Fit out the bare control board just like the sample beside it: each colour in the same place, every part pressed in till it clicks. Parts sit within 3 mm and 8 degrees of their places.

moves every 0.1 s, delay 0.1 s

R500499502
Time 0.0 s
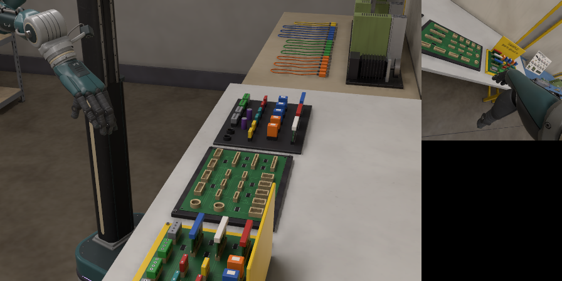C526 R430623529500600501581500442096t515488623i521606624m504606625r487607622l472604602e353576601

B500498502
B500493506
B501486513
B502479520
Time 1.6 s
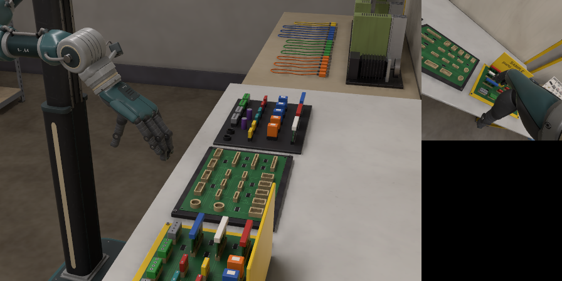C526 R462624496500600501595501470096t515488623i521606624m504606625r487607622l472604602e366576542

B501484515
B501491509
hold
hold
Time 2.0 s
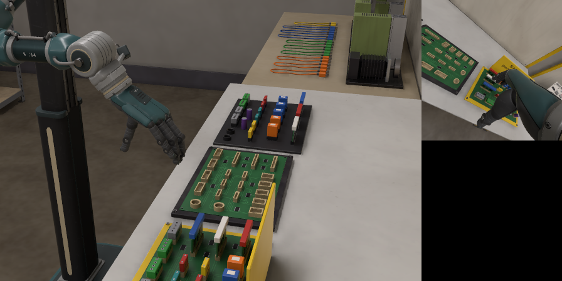C526 R467623492499600501596501474096t515488623i521606624m504606625r487607622l472604602e370576533

hold
hold
hold
hold
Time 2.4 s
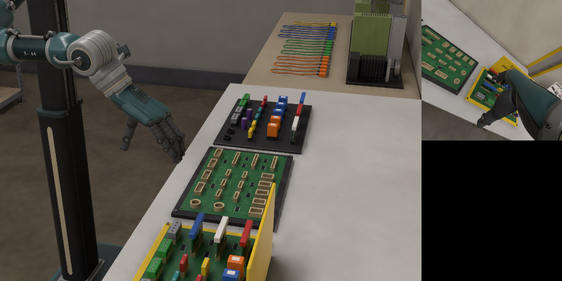C526 R467623493499600500596501473096t515488623i521606624m504606625r487607622l472604602e370576533

hold
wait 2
Ri501500500r500495501
Rm501500500r500472499l501485506
Ri502500500m502500500r501440477l505454502
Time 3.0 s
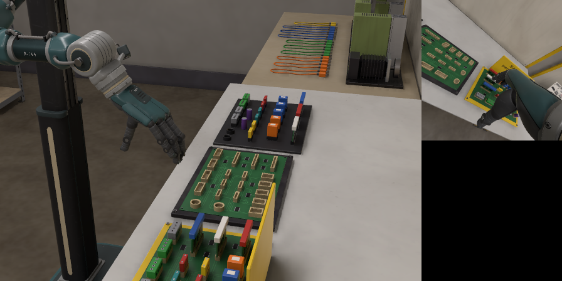C526 R467623492500600501596501473096t515488623i521606624m504606625r487606622l472604602e370576533

Rr502441452l507437478
Rr505466447l506453454
Rr503492468l504481457
Rr500500492l500499478
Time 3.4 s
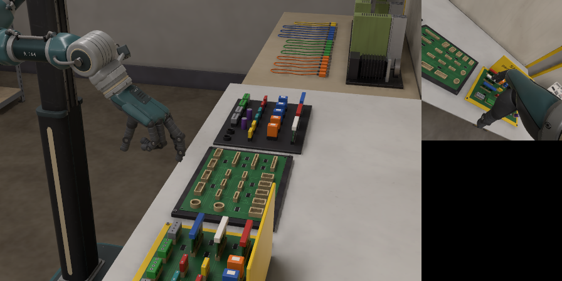C526 R467623492500600501596501473096t515488623i523606624m506606625r490540578l478540583e370576533

Rr500500498l501500496
R500498504500499500500t500504501i501493501m500496500r499501498l501501498
R503493509500498500500t500510501i501487501m500490500
R507490519500495500500t500511501i500486501m500488500l500501498
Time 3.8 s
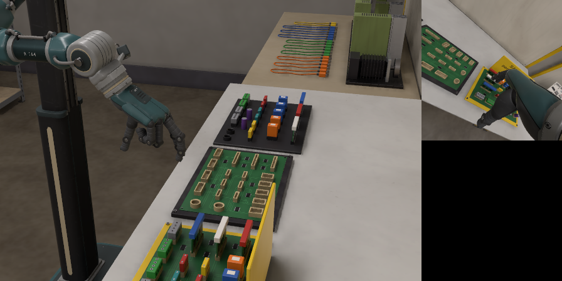C526 R467623493500600501597501474096t515489623i523604625m506606625r490540568l479538562e370576533

R512492532500490500500t500513500i500488500m500488500
R517496542500487500500t500512500i500489500m500488500
R520498547500486500500t500513500i500489500m501488500
R520500549500485500500t500513500i500489500m501488500
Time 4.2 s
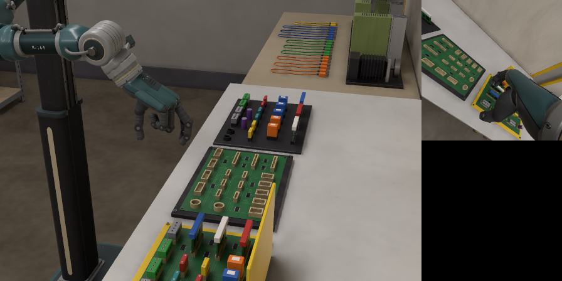C526 R472620505499600500599501487069t515504624i524586626m506590625r490541566l479539560e371575532

R520500550500485499500t500512500i500494500m500488500
R520500550500485499500i500495500m500495500
R520499550500484500500t500502500i500496500m500495500
R520499550501484500500t500498500i500499500m500499500
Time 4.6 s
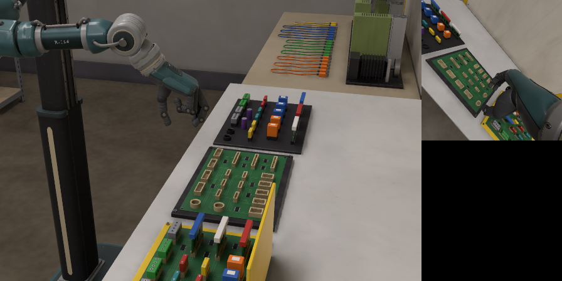C526 R482621526500600500600501509043t515518624i524576626m506576625r490541566l479539560e377574529

R521499550501485500500t500505499i500496499m500495499r500500499l500500499
R521499551500485499500t499500500i500499500m500499500
R521499551500485499500t500503500i500497500m500498500
R520500551501485499500t500500501i500501500m500501500
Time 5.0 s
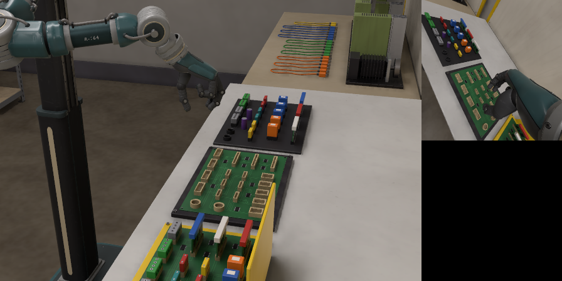C526 R491620547499600499595501532037t515521624i524572625m506573625r490541566l478539559e388577527

R520500550501485500500i500501500r500500501l501500500
R520500550500484500500
R520499550500484499500
R520499550500485499500
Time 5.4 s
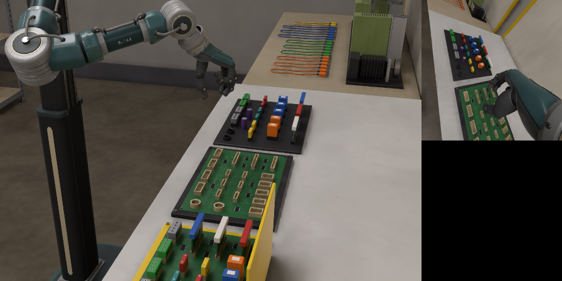C526 R500621568499600500585501553038t515520625i524573625m506574625r490540566l479539559e405587531

R520499549500485500500
R520499550500485500500
R520499550501485500500
R520500550501485499500
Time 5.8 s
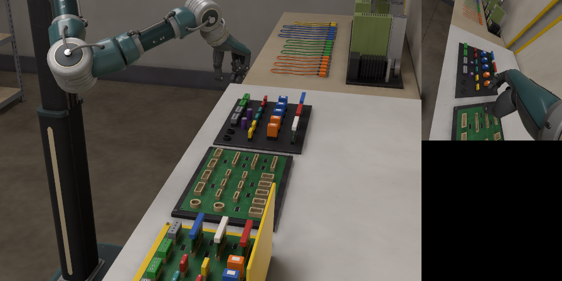C526 R509621590499600499570501571038t515521625i524573625m506574625r490540566l479539559e423594540

R519500550500485499500e539508529
R518499548500485500500
R517499543500487500500
R514499534500490499500
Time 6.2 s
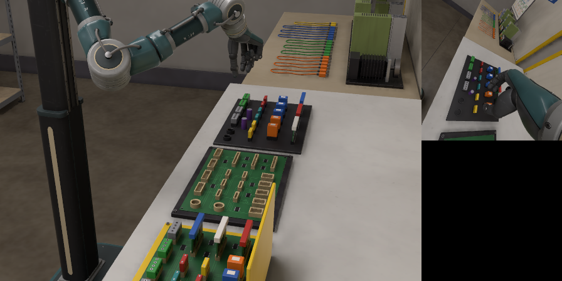C526 R518621611499600500552500585038t515521625i524573625m506574625r490540566l479539559e441598552

R508499522500494499500
R503499511500497499500
hold
hold
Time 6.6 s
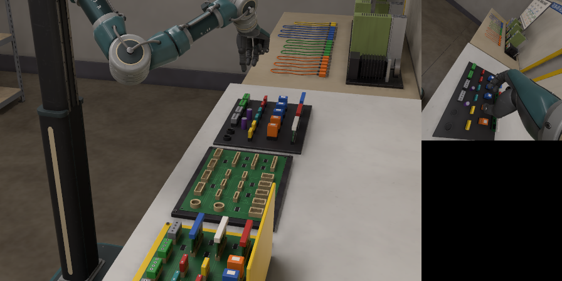C526 R523621621500600499542501591038t515521625i524573625m506574625r490540566l479539559e449597558

hold
hold
R499500502
R499499503
R499499503
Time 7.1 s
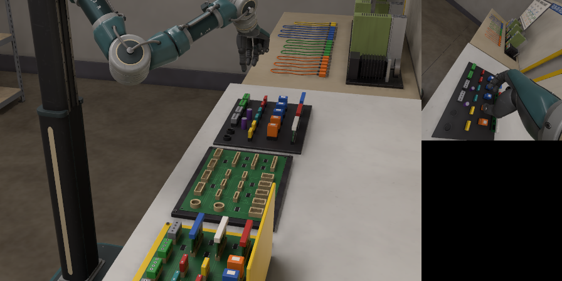C526 R523621621500600500542500591038t515521625i524573625m506574625r490540566l479539559e449597558

hold
hold
R499501501
R499505501e501506501
R499511501e501512501
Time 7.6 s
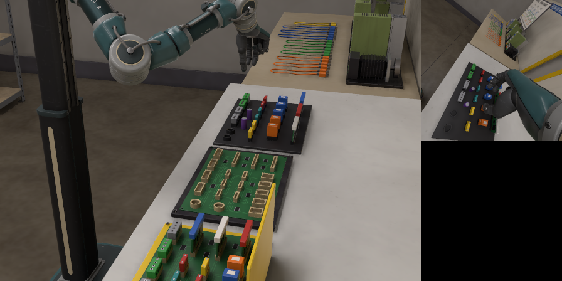C526 R523621621500600500542500591038t515521625i524573625m506574625r490540566l479539559e449597559

R499517502e501517500
R499522502e500520500
R499526501e499522501
R499524501e499521501
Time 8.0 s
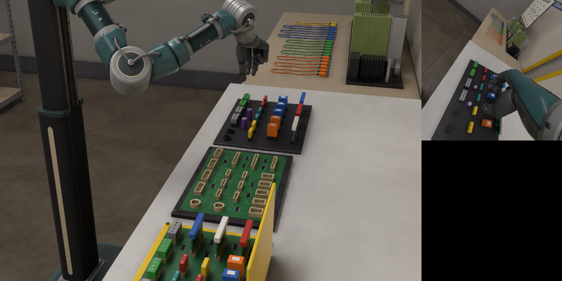C526 R523629621500600500542500591038t515521625i524573625m506574625r490540566l479539559e448604559

R499520501e500520500
R499519501e501520500
R499520501e501520500
R499520501e501520500
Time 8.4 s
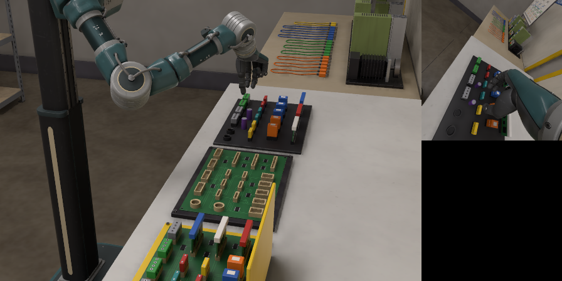C526 R523639621500600500542500591038t515521625i524573625m506574625r490540566l479539559e448614559

R499520501e501520500
R499520501e501520500
R499520502e501520501
R499519502e501520501
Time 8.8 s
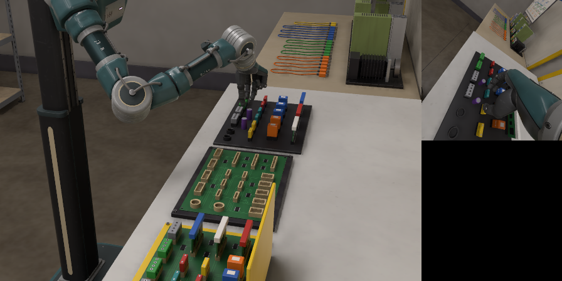C526 R523648621500600500542500591038t515521625i524573625m506574625r490540566l479539559e448623559

R500519501e501520500
R500517501e502519500
R499512501e503517499
R499505501
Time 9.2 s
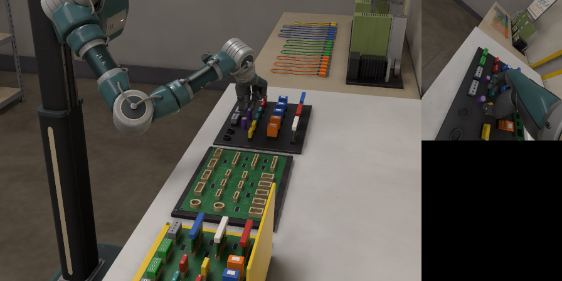C526 R523655621500600500542500591038t515521625i524573625m506574625r490540566l479539559e448631559

R499501501500500500500
hold
hold
hold
R497508501t500506499i500496500m500496500
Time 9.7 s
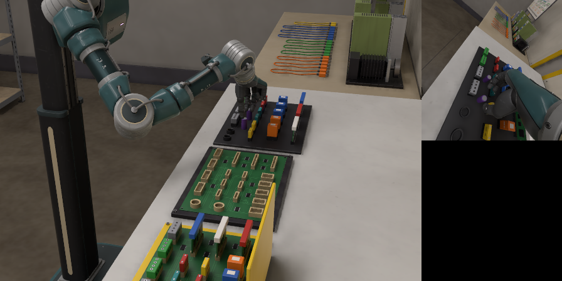C526 R523656621500600500542500591038t515521625i524573625m506574625r490540566l479539559e449634558

R495516501500499500500i500495500
R496516500t500506500i500495500m500496501
R499511500t500504500i500495500m500496500
R500506501t500503500i500495500m500495500
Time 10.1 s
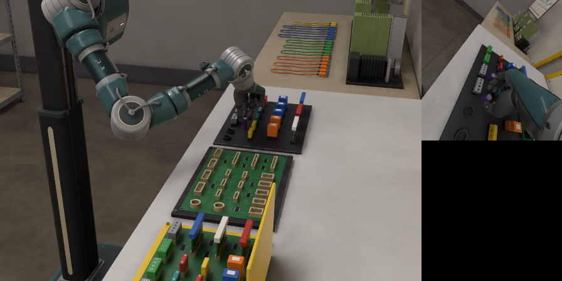C526 R521661621500600500542500591029t515525624i524569625m506570625r490540566l479539559e446635558

Rt500504500i500495500m500495500
Rt500504500i500495500m500495500
Rt500504500i500495500m500495500
Rt500504500i500495500m500495500
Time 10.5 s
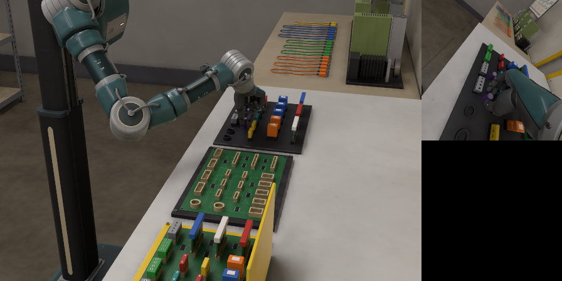C526 R522663621500600500542500591018t515530624i524563625m506564625r490540566l479539559e446636559

R499499501t500504500i500494500m500495500
R499494501t500502500i500494500m500495500
R499488500500501500500i500498500m500499500
R497483493500503500500t501510497i499496498m500496498r500500499
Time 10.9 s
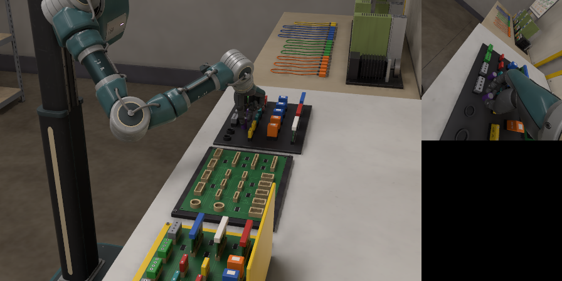C526 R521662621500600500542500591011t515532625i524558626m506559626r490540566l479539559e446635559

R494481484500506500500t502520493i498492496m499493496r500500497l500500497
R490487471500511500500t503525490i497489495m499490494
R486495460500515500500m499490495r500500497
R484499454500517500500i497488495m500490495r500500497l501500498
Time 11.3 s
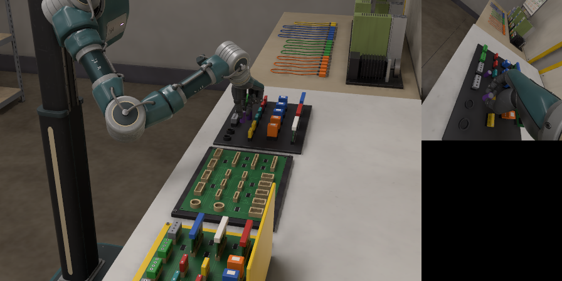C526 R519655614500600500550500586008t515535624i524557625m506558625r490540564l479539557e443634553

R484500453500518500500l501501498
R485500454500518501500i498487495r500500497l501501498
R485500454500518501500m499489495r500500497l500500498
R485500453499518500500
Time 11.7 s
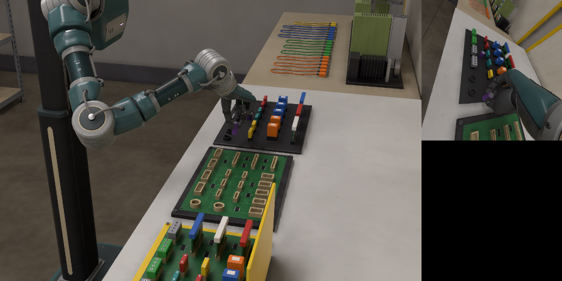C526 R512655593500600501571500570008t515535624i524557625m507558625r490540561l479540555e426632542

R484500453499518500500t501515495i497491497m499492497r500501497l500500498
R484500453500518500500l500501498e464489485
R484500453500517500500e465488487
R485499453499517500500r500501499l500501499
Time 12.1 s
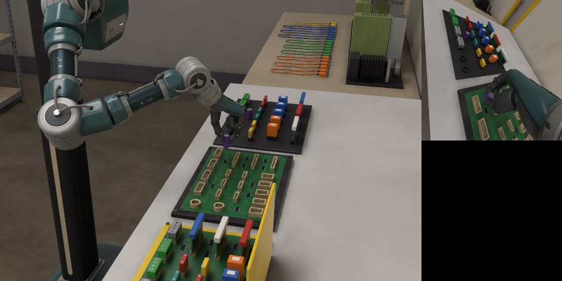C526 R506655572500600501588500548008t515535624i524558626m506558625r490541558l479540552e410627534

R485499453499518500500
R484500453500518500500
R484500453500518501500t502516495m500493497r499501499
R485499453499518501500
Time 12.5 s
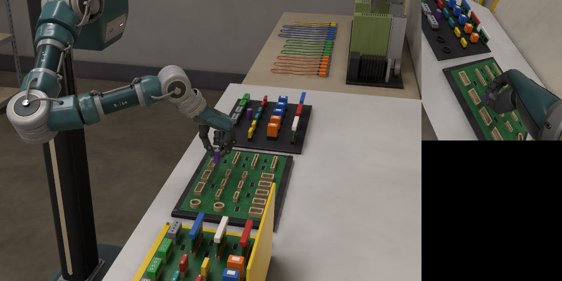C526 R500655553500600500596500527008t515535624i523558626m506558625r490542557l478541551e396620529

R485499453499518500500
R484500454500518500500e479489499
R484500454500518500500
R486499458499516500500t502517494i498490496m500492496
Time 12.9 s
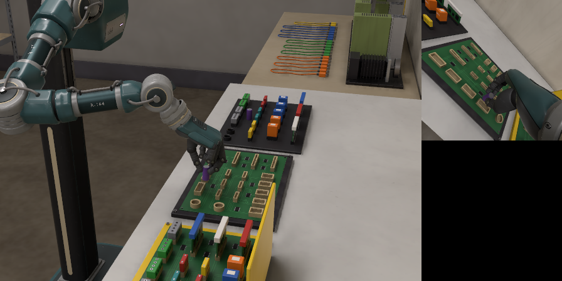C526 R493655529500600501600500496008t515535624i523558626m506558625r490542556l478541551e386613527

R488500464499513500500t502516495m500493497r500501499
R492502477499509500500t502518493i498489496m500492496
R496503489499505501500t502516495i499491497m500493497
R498501496t502517494i498490497
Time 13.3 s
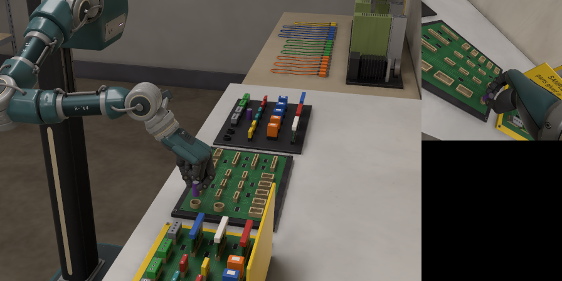C526 R488656514500600501597500476008t515535624i523557625m506558625r490543556l478541551e382611528

Rt502516495
hold
hold
R500502502501500497500
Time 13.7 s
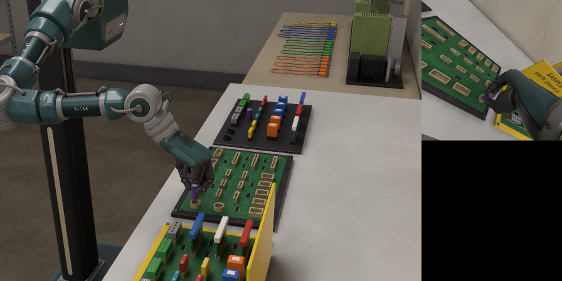C526 R487656512499600500597500475008t515535624i524557626m506558625r490543556l478541551e382611528

R500505502502500494500
R499505502
R499503501
R500504501
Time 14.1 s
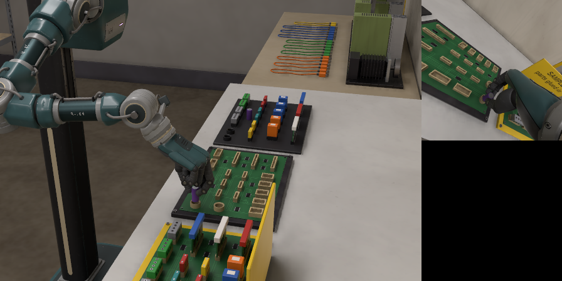C526 R487658513505600502597496475008t515535624i524557626m506558625r490543556l478541551e380614529

R500505501
R499507501
R499510501t502518493i498489495m500492496
R499514501t502521492i498488495m500491496
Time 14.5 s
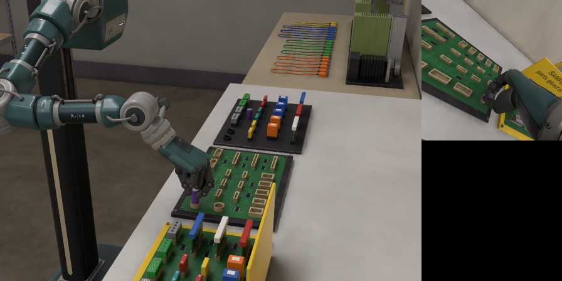C526 R488660513505600502597495475008t515535624i524557626m506558625r490543556l478541551e380615530

R499516501501500500500t502523491i498488495m499490496
R499515502m499491496
R499510502t503523491m499490495
R499506502
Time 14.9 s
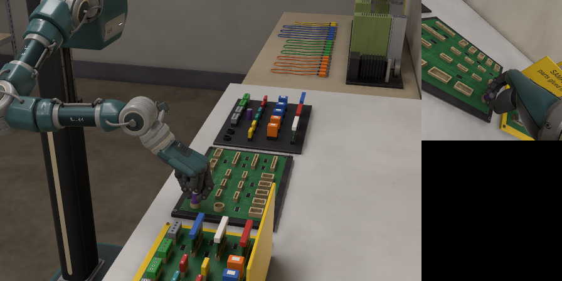C526 R488662513506600502597494475007t514535624i524556625m506558625r490543556l478541551e380616531

R499501502
R500499502
R500498502
R500497502
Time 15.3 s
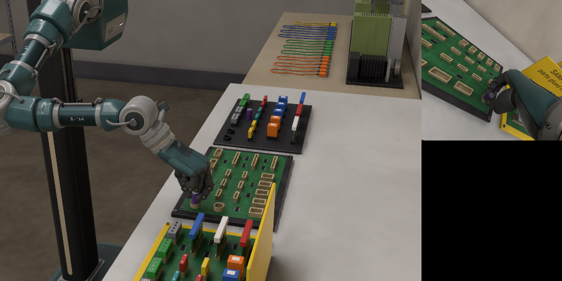C526 R488661513505600502597495475007t514535624i524556625m506558625r490543556l478541551e380616530

Rt503519493i497490496m500491496
Rt502516495i498492497m500493497
Rt503518494i497491497m500492497
Rt502515495i498492497m500493497
R499500502t501505499i499497499m500498499
Rt500499500i501500500m500500499
R499495501t500499500i500501500m500501500
R499489502t500498500i500502500m500502500
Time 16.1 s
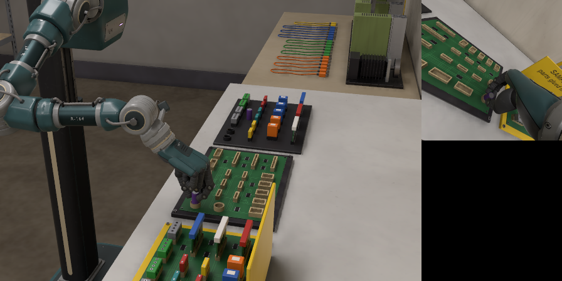C526 R488661513505600502597495475009t514534624i524557626m506559625r490543556l478541551e380615530

R500486502t500498500i500502500m500502500
R500488504499499500500t500495499i500507499m500505499r500499501l500499501
R503493512500496500500t501490500i500512500m500511500r500499502l500499504
R506497523500493501500t501490500i499513500m500511500r500498506l500499503
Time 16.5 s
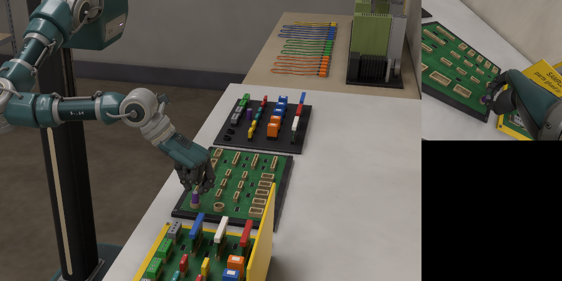C526 R488657513505600502597495475015t514531624i524561626m506562625r490543556l478541551e380613529

R510499536499489501500r500499504l501499506
R513500546499486500500t500496500r500497504
R514500550500485500500i500501500r500498503l501499504
R515499551500484500500r500499503
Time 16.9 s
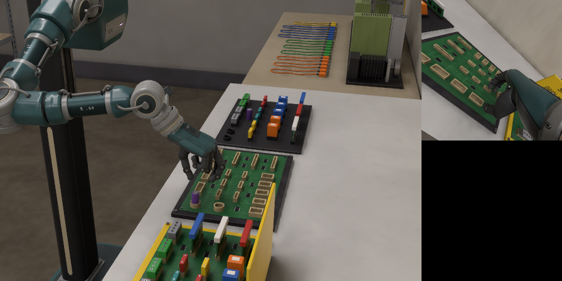C526 R492656527504600502599496491037t515521624i524573626m506573625r490540561l478539557e384614528

R515499552500484500500
R515499552500484500500r500500502
R515500552499484500500r500501502
R515499552499484500500
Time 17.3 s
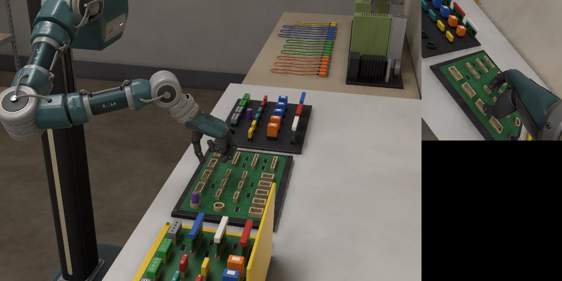C526 R499656549503600502599497515038t515520624i524574626m506573625r490539564l479539559e394619529

R515499552500484500500
R515499552500484500500
R514500551500484500500e534519517
R514500551500484500500
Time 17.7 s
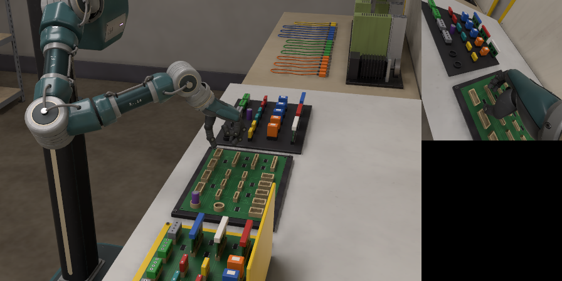C526 R506656571502600502592497538038t515520624i524574626m506573625r490540566l479539559e408627534

R515499552500484500500
R515499552499484500500
R515499552499484500500
R515499551500484500500
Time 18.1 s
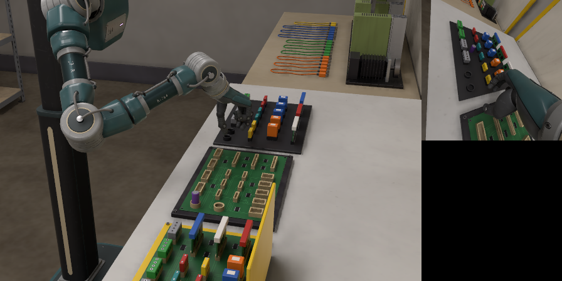C526 R513656593501600501580498559038t515520624i524574626m506573625r490540566l479539559e424633542

R515499551500484500500
R514500552500484500500
R514499552500484500500
R514499551499484500500
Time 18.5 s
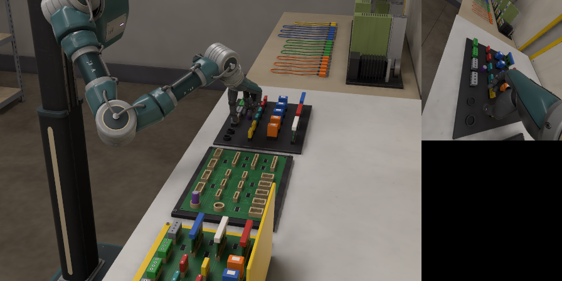C526 R519656615500600501564499577038t515520624i524574626m506573625r490540566l479539559e441635554

R513499546499486500500
R511500539500488500500
R507501526500492500500
R503502514500496499500
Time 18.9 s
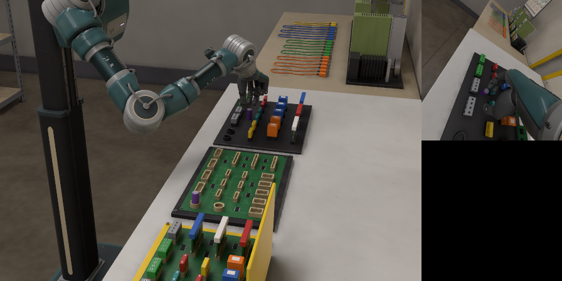C526 R525656635500600500545500589038t515520624i524574626m506573625r490540566l479539559e455634566

R500502506
hold
hold
R500508501t500505500i500494500m501496500
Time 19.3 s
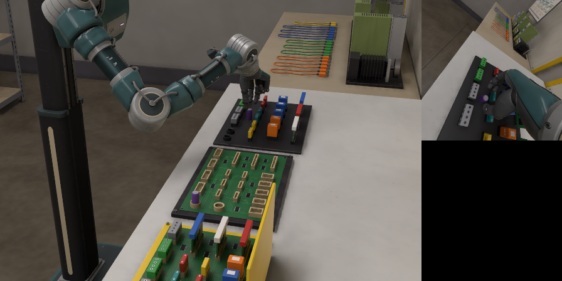C526 R526657638500600500542500591038t515520624i524574626m506573625r490540566l479539559e457633569

R499515501
R499515501i500494499m500496500
R499510501500500500500t500504500i500494499m500495500
R499505501i500495500
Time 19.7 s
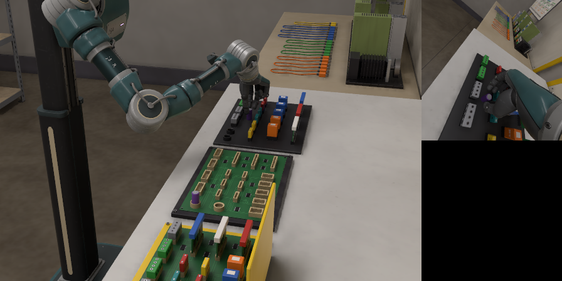C526 R526662638500600500542500591029t515525624i524568625m507569625r490540566l479539559e455635569

R499502501t500504500m500495500
Rt500504500i500496500m500495500
Rt500504500i500495500m500495500
Rt500504500i500495500m500495500
